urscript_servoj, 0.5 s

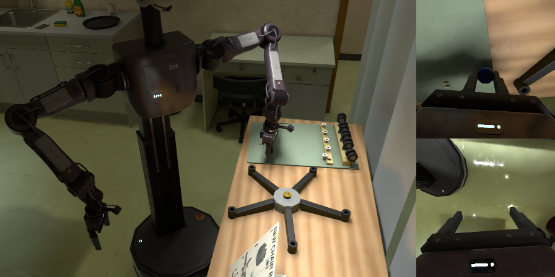R joints 70 79 -121 108 -41 -17 -128, 287 -382 2, 0 0 -100, 87 -50 0, 110. L joints 59 100 -106 118 -46 -15 -38, 233 430 62, 0 0 -100, 64 -77 0, 35. Torso joints 828. Base. Camera 1361 -419 1127, -74 35 -58, 45 89 -4
servoj([1.2241, 1.3706, -2.1196, 1.8789, -0.7197, -0.3037, -2.2289]) # right
rq_move(0) # right
servoj([1.0369, 1.7399, -1.8437, 2.0672, -0.7976, -0.2697, -0.6701]) # left
rq_move(174) # left
set_torso([0.828])
set_base([0.000, 0.000, 0.0000])

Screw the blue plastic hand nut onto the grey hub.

servoj([1.2240, 1.3721, -2.1199, 1.8800, -0.7186, -0.3042, -2.2300]) # right
servoj([1.1527, 1.4631, -1.6543, 1.9817, -1.1185, -0.2370, -0.0410]) # left
rq_move(255) # left
